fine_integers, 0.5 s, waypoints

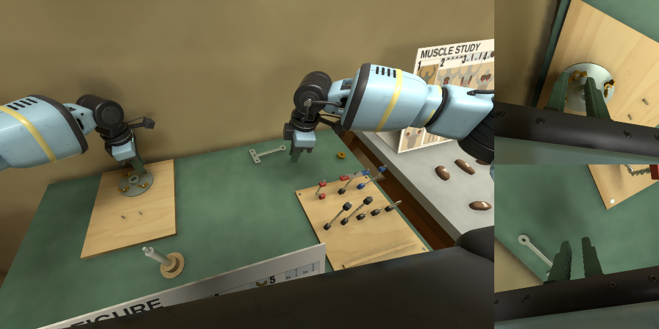R 543 -218 101, 0 0 -100, -98 21 1, 17. L 625 267 54, -1 0 -100, -96 -27 0, 25. Base. Head -10 52. Camera 202 -13 529, 61 -11 -79, -17 -98 0
54270,-21846,10075,19750,-24419,-91,1700,62453,26697,5369,24988,-19013,-90,2473,0,0,0,-1737,9069

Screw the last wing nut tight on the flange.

54284,-21843,10083,19751,-24421,-89,1700,62400,26649,5310,31162,-4189,-146,2473,0,4,0,-1740,9069
